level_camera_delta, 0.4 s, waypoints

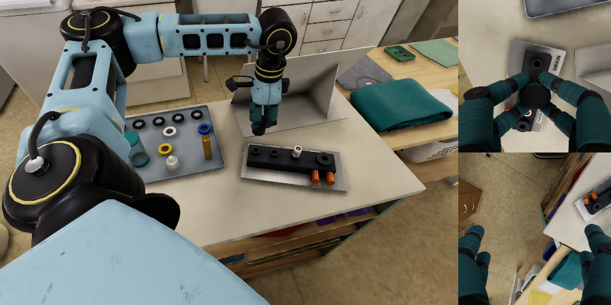R 476 110 132, 0 100 0, -69 0 72, 112, tips 19 -66 131, 19 66 131, -19 66 131, -19 -66 131. L 82 406 421, -1 100 0, -5 0 100, 9, tips 20 12 129, 19 -13 130, -19 -12 129, -19 13 129. Base. Head 46 52. Camera 598, 0 79 61, 100 0 0

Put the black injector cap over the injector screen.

R501500500500500500500 L621537487501496499491t498482491i501530482m501527484r501471483 B500500500 E500500
